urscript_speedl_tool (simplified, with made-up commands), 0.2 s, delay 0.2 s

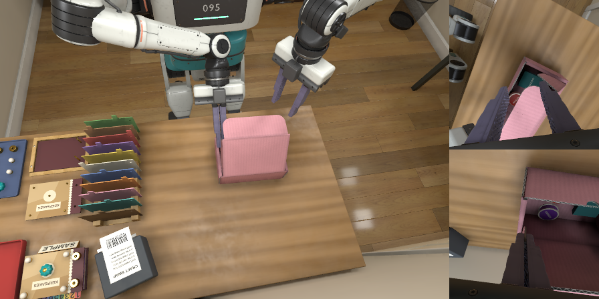R 27 670 319, 9 71 -70, 99 -1 11, 2. L 193 567 387, -1 100 -9, 67 -6 -74, 50. Base. Camera 791, 5 91 40, 100 -6 0

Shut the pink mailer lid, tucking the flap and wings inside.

right: speedl(in_tool([0.000, 0.000, 0.000, 0.00, 0.00, 0.00]), a=5)
right: rq_move(253)
left: speedl(in_tool([-0.140, 0.069, 0.027, 0.52, 0.19, 1.07]), a=5)
left: rq_move(156)
set_base([0.000, 0.000, 0.00])
